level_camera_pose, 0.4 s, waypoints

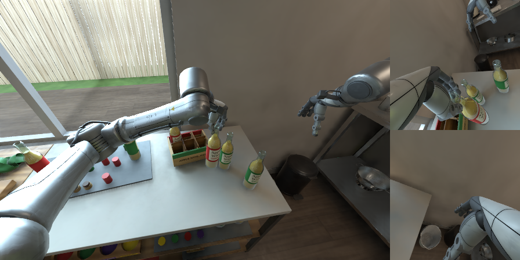R 437 354 460, -1 100 0, 22 1 98, 104, tips 9 -10 133, 25 112 135, 7 113 135, -11 113 131. L 81 373 445, 0 100 -1, -65 0 -76, 19, tips 15 -31 134, 27 -66 135, 8 -67 136, -11 -46 60. Base. Camera 1486, 0 65 76, 100 0 0
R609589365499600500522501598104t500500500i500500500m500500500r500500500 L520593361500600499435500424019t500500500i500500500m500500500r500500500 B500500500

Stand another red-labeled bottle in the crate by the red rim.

L498577389500600500451500413004t502468487i497516494m497516492
